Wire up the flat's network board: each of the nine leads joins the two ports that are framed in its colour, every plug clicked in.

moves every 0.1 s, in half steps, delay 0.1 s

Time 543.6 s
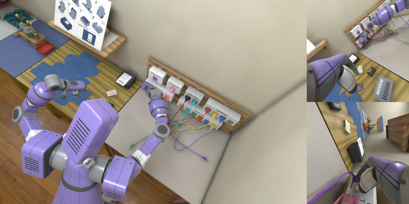C560 R519790450532575557415496553009t517530625i517563626m507545563r490543556e534743339 L412748400501600500423501437015t515475624i515432625m506457575r490460567e340746360

Rt498495500i498508498m500498507r500499505
Ri499503500m500498508r500499505
Rm499499507r500499505
Ri500498501m499500505r500499505
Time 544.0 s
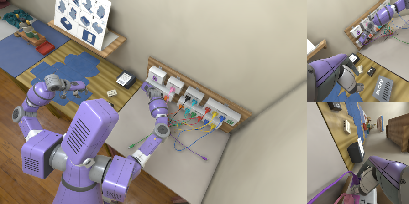C560 R519790450532575557415496553017t515525625i515570625m507543570r490541562e534743339 L412748400501600500423500437015t515475624i515432625m506457575r490460567e340746360

R499496498i500498500m500500502r500499503
R496478491m500501502e515480494
R494458479e530466483
R497434460e546456465
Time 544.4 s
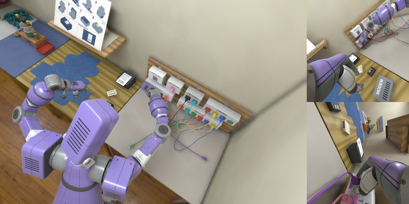C560 R518786448532575557415496553016t515525625i515569626m506544574r490540566e537739337 L412748400501600500423500437015t515475624i515432625m506457575r490460567e340747360

R503420440500502500500e557450450
R513418428500510500500e560448440
R524422419498520501500
R534434419498530501500
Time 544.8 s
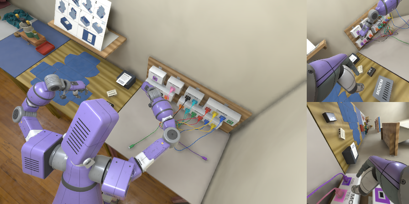C560 R521770434536575555419496559017t515525625i515568626m506544574r490540566e549729325 L412748400501600500423501437015t515475624i515432625m506457575r490460567e340747360

R542442419499536498500
R549450416499538498500
R554454415499538498500
R560462413499538498500
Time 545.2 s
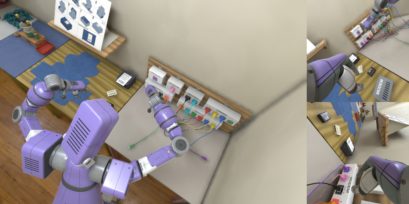C560 R529760419548575546434496575017t515525625i515568626m506544574r490540566e555726315 L412748400501600500423501437015t515475624i515432625m506457575r490460567e340747360

R562468413499538498500
R566476415497536500500
R569480416497534500500
R571484414497534500500e516492428
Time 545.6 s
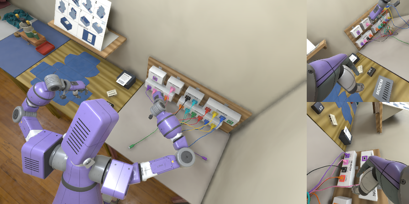C560 R542754400558575532456497590017t515525625i515568626m506544574r490540566e560724301 L412748400501600500423501437015t515475624i515432625m506457575r490460567e340747360

R566488421499532498500e511494434
R542494449499520498500
hold
R503500500498502501500
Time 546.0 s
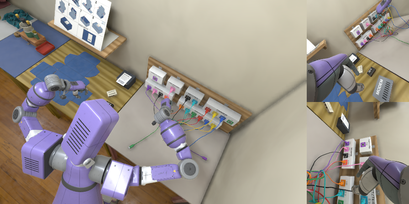C560 R553752386563574521472497596017t515525625i515568626m506544574r490540566e563723287 L412748399501600500423501437015t515475624i515432625m506457575r490460567e340747360

hold
hold
R528500467499512498500
R558502434499526498500
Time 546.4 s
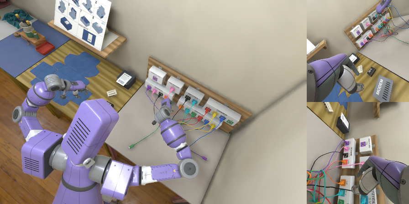C560 R555752385564575518475498597017t515525625i515568626m506544574r490540566e563723286 L412748400501600500423500437015t515475624i515432625m506457575r490460567e340747360

R575506416500532500500
R578510417500532500500
R577514420499534498500
R577518422497534500500
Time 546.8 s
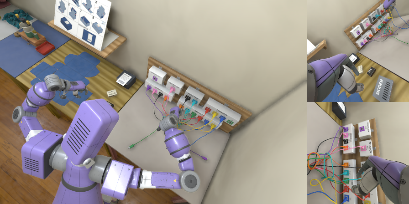C560 R571754367567574503498498600017t515525625i515568626m506544574r490540566e563725271 L412748399501600500423501437015t515475624i515432625m506457575r490460567e340747360

R575524424497534500500
R576530425499534498500
R576538425499534498500
R573542430498534501500
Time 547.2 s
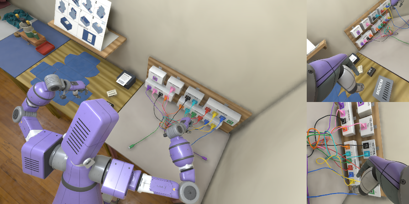C560 R585759353566574488519499598017t515525625i515568626m506544574r490540566e562726262 L412748400501600500423501437015t515475624i515432625m506457575r490460567e340747360

R572550433498536501500
R570558437499534498500e494508479
R567568440499530498500e496508481
R564574445499522498500e495508484 Le503502500
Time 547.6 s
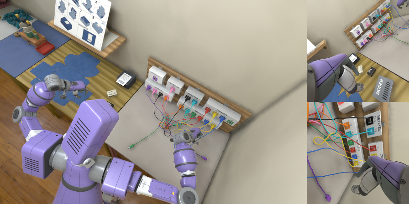C560 R601772337560574470545500589017t515525625i515568626m506544574r490540566e559728255 L412748400501600500423500437015t515475624i515432625m506457575r490460567e340747360

R558580451500512500500
R552588456
R539588466
R531580474
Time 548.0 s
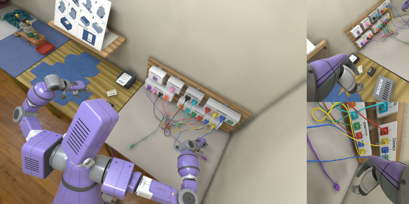C560 R612789327558574467550500587017t515525625i515568626m506544574r490540566e559728253 L412748400501600500423501437015t515475624i515432625m506457575r490460567e340747360

R519562486
R511546492
R505526496
hold
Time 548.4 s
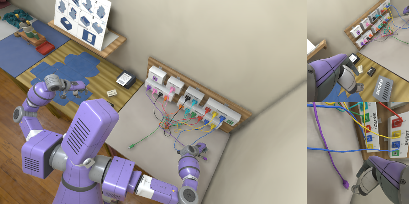C560 R615799325559574467549500587017t515525625i515568626m506544574r490540566e559728255 L412748400501600500423500437015t515475624i515432625m506457575r490460567e340747360

hold
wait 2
R508512497499500498500
R514524492498500497500
R516536491498500497500
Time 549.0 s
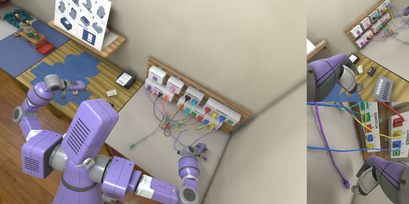C560 R616801325559573466549500587017t515525625i515568626m506544574r490540566e560729256 L412748400501600500423501437015t515475624i515432625m506457575r490460567e340747360

R514542489498500497500
R513538490
R511530492
R509520496
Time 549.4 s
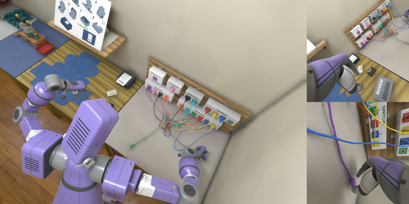C560 R619809323560572466549500587017t515525625i515568626m506544574r490540566e561730259 L412748400501600500423501437015t515475624i515432625m506457575r490460567e340747360

R506514498
hold
R502502499
Rt500504500i500497500
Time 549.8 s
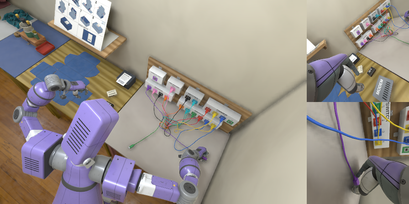C560 R620811322560572466549500587016t515525625i515568626m506544574r490540566e561730260 L412748400501600500423501437015t515475624i515432625m506457575r490460567e340747360

Rt500506500i500494500
Rt500506500
Rt500505500i500493500
Rt501505500i501493500
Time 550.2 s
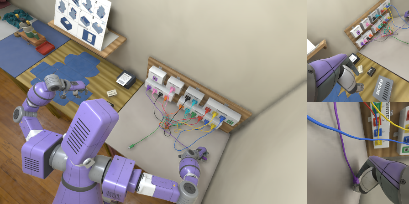C560 R620811322560572466549500587008t515531625i515563626m506544574r490540566e561730260 L412748400501600500423501437015t515475624i515432625m506457575r490460567e340747360

Rt500505500i501493500
Rt500505500i501491499
Rt501506498i502491497m500500499
Rt501512496i502486495m500500497r500500497
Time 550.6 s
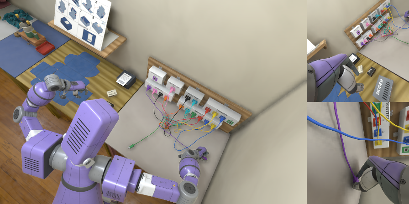C560 R620811322560572466549500587004t515533625i515560627m506544574r490540566e561730260 L412748400501600500423501437015t515475624i515432625m506457575r490460567e340747360

Rt502517494i503482493
Rm500500497r500500497
Rt501517494i503481493m500500497r500500497
Rm500500497
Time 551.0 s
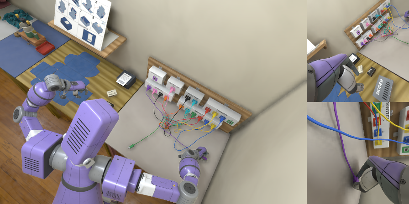C560 R620811322560572466549500587003t515534625i515560626m506544571r490540562e561730260 L412748400501600500423501437015t515475624i515432625m506457575r490460567e340747360

Rt502517494m500500497r500500497
hold
Rm500500497r500501497
hold
R499498498m500500497r500501498
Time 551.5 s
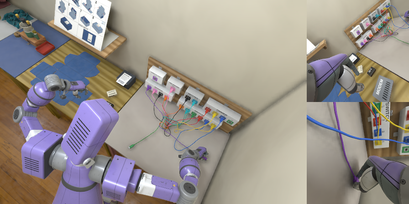C560 R620811322560572466549500587003t515534624i515560626m506545566r490541557e561730260 L412748400501600500423501437015t515475624i515432625m506457575r490460567e340747360

R499490498
R500474500t502514495i503484494m500500497r500501499
R501460502t501509497i502488496m500501498
R501452502t501508498i502490497m500500499r500501500
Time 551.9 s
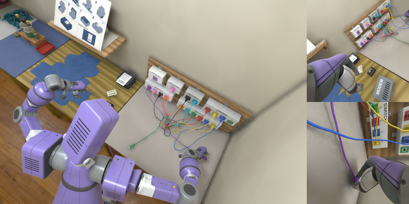C560 R620806322560572466549500587004t515533624i516559626m506545563r490542556e560729257 L412748400501600500423500437015t515475624i515432625m506457575r490460567e340747360

R500454500t501509498
R502470499i501491497m500500501
R500488500t501510497m500500501
hold
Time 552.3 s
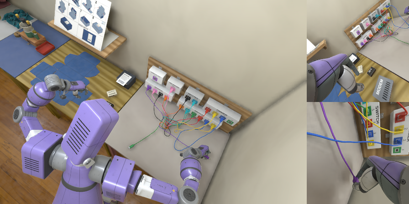C560 R620800322560572466549500587004t515533625i516559626m506545564r490543556e559728255 L412748400501600500423501437015t515475624i515432625m506457575r490460567e340747360

hold
hold
R496482498t502513496i502487496e496502488
R488460497500498500500t502514496i503485496m500500499e490502473 Le496496498
